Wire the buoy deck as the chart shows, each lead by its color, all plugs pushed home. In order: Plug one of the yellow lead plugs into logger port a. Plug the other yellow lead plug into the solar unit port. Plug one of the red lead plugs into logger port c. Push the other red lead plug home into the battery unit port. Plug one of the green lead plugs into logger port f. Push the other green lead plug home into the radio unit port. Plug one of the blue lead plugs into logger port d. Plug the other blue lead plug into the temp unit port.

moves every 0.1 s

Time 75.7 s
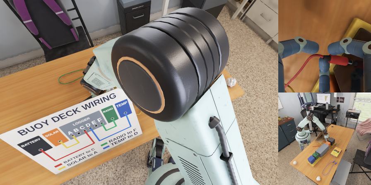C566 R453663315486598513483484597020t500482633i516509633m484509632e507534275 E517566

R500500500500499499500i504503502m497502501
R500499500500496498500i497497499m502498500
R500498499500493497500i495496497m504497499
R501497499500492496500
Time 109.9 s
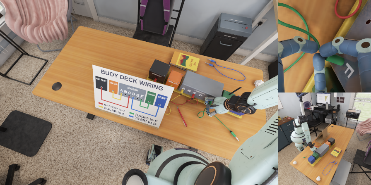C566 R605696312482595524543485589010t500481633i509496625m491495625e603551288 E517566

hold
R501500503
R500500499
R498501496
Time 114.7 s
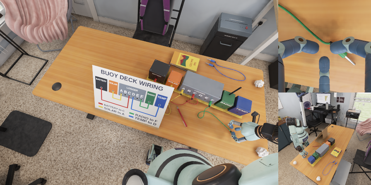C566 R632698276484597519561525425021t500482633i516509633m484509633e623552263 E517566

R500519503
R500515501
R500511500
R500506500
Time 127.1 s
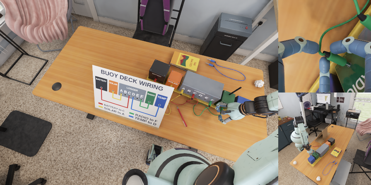C566 R619695299479597511540498592021t500482633i515509633m484509633e610551280 E517566

Ri498499501m503498501
Ri492495502m508495502
Ri487492489m513492490
Ri486492489m514492489
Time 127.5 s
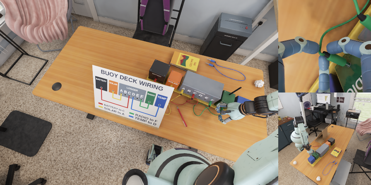C566 R619695299479597511540498592010t500482632i510503631m489504631e610551280 E517566

Ri487494490m514493489
Rm515497487
Rm516499487
Ri489498493m515500488
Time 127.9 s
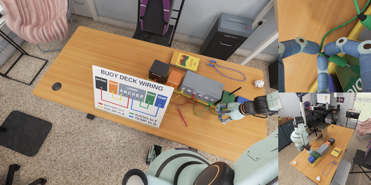C566 R619695299479597511540498592007t500483632i510502631m492501628e610551280 E517566

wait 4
R500498500
hold
R499498500
hold
R500498500
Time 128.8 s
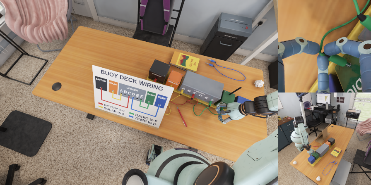C566 R618695299479597511540498592007t500483632i510502631m493501628e610551280 E517566

hold
R501499502
R502499506
R504499509
R505499510
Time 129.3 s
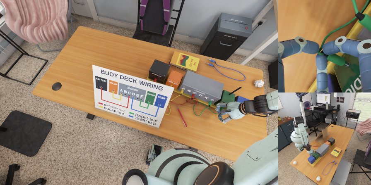C566 R619695301478597511540498592008t500482633i511499630m493498627e610551281 E517566

R506499512
R507498514
R507498514
hold
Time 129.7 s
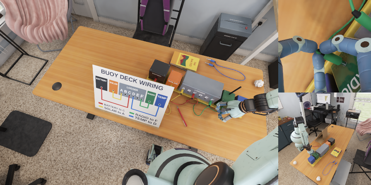C566 R620695303478597511540498592013t500479633i511494629m493493626e610552282 E517566

hold
hold
R505498509
R504498506
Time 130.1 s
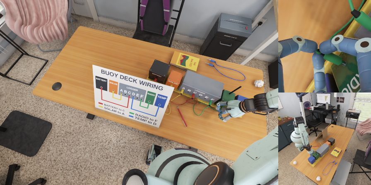C566 R620695303478597512540498592013t500479633i511494629m493493626e610552282 E517566

R501498502
R499498497
R497499493
R496499492
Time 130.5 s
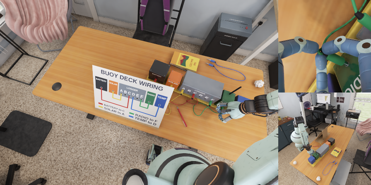C566 R619695301479597512540497592008t500482633i510500630m493499627e610551280 E517566

hold
hold
hold
R498501499
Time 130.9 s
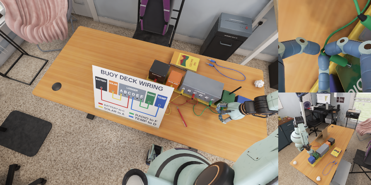C566 R619695300479597511540498592007t500484632i510503631m493503628e610551280 E517566

R498502500
R499501500
R499501501
R500500502
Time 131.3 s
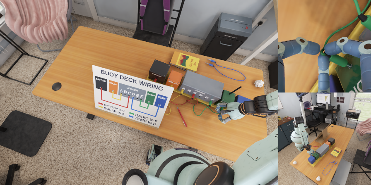C566 R619696300479597511540498592007t500484632i511503631m493502627e610551280 E517566

R501500503
R501500504
R502500505
R502500506
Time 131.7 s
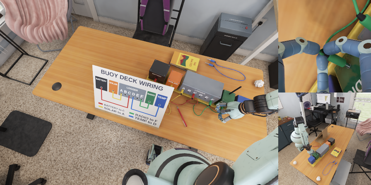C566 R619696301479597511540498592007t500483632i511500630m493499626e611552281 E517566

R503499506
hold
R502500505
hold
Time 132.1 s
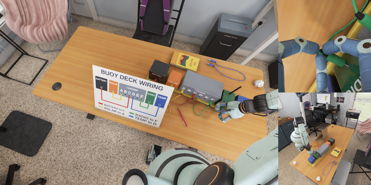C566 R620696302479597511540498592008t500482632i511499630m493498626e611552281 E517566

hold
R503500506
R503501507
R503501508
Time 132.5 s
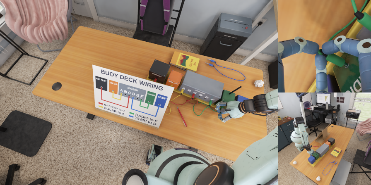C566 R620696302479597511540498592008t500482632i511498630m493497626e611552282 E517566

R504501508
hold
hold
hold
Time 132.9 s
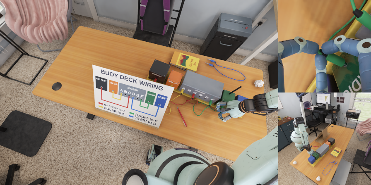C566 R620696303479597512540498592008t500482632i511498630m494497625e611553282 E517566

R503500508
R503500509
R504500510
R504501510
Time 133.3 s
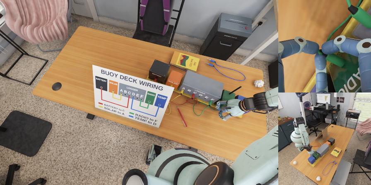C566 R621696305478597511540498592009t500482632i511498629m494497625e611553282 E517566

hold
hold
R501500503
R499500499
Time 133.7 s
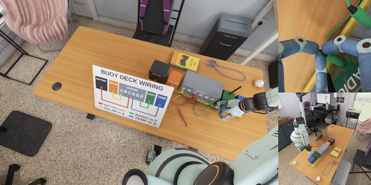C566 R621696305479597512540497591008t500482632i511498630m494497625e610553282 E517566

R498501496
R497501494
R497501495i487499493m513501491
hold
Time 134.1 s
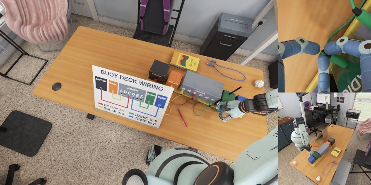C566 R620696303479597511540498592006t500484632i511502631m494502626e610553281 E517566

hold
hold
Rt500498501i506507502m488509508
Ri507509502m485510509
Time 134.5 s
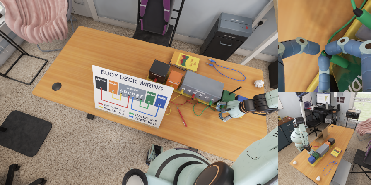C566 R620696302479597511540498592012t500483632i513505631m491505629e611553281 E517566

R498500499t500499501i507509502m484511509
R499499500i503504501m493505503
R501492499i499500500m501499499
R502484497i498498500m504497498
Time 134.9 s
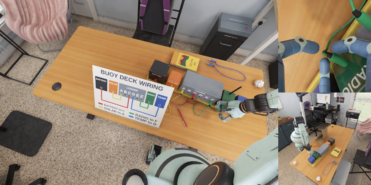C566 R620694302479597511540498592024t500482633i517511633m481511634e610551281 E517566

R496477493500497499500m505497498
R488472493499494497500m503498499
R480466500499488494500
R476462511499482493500
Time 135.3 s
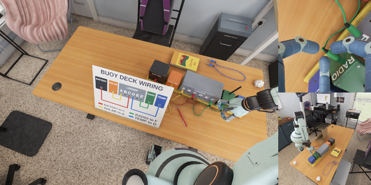C566 R614681301484598508527496596020t500482633i516509633m485509633e602539278 E517566

R478463524499477492500
R484466534500475492500
R491471542501474493500
R497476547501474494500
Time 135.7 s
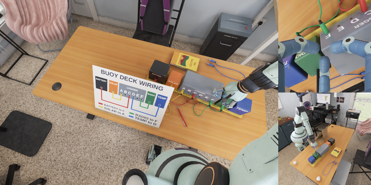C566 R609667317493600504488495599020t500482633i516509633m485509633e587529279 E517566

R502481551502475494500
R505486552503475494500
R508491552503476494500
R511494552503478494500
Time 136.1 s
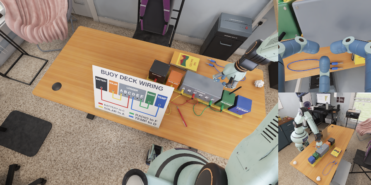C566 R612662337499600506456494590020t500482633i516509633m485509633e582532285 E517566

R514498552504479495500
R516501551504479495500
R517505550504480495500
R518508549504481495500
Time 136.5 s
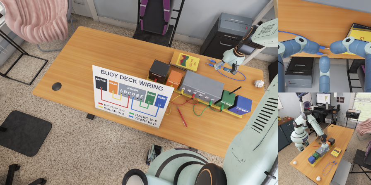C566 R620662362504599511428495569020t500482633i516509633m485509633e584543294 E517566

R520512547504482496500
R522515546504484496500
R523518543504485495500
R521520539504486495500
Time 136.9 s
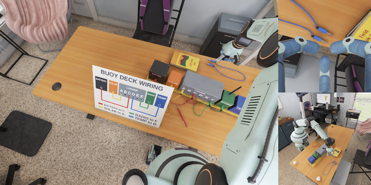C566 R629669381507598517413498549019t500482633i516509633m485509633e589562303 E517566

R518520531504489496500
R515519523504492497500
R509512512503495498500
hold
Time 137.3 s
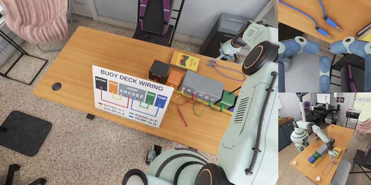C566 R634675390509597521408500539019t500482633i516509633m485509633e591578307 E517566

hold
hold
hold
hold
R500501500
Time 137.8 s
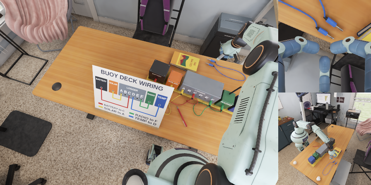C566 R634675390509597521408500539019t500482633i516509633m485509633e592578307 E517566

R501501501
hold
hold
hold
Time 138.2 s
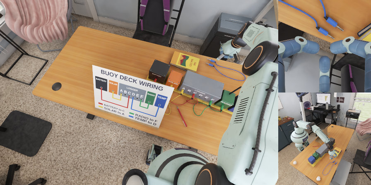C566 R635676390509597521408500539019t500482633i516509633m485509633e592578307 E517566

R503513500500502500500
R507526500500504501500
R509534500501504502500
R509535500501504502500
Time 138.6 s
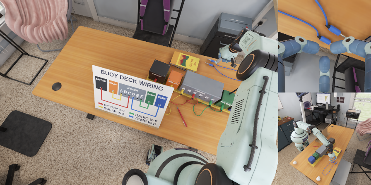C566 R638687390508597521410498544019t500482633i516509633m485509633e593587307 E517566

R506535500
R504533501500502500500
R502529501
R501524500501501500500
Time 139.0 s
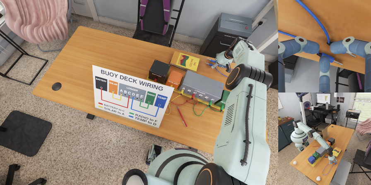C566 R639701390508598521411497546019t500482633i516509633m485509633e594605307 E517566

R501518500
R501514501
R500507501
hold
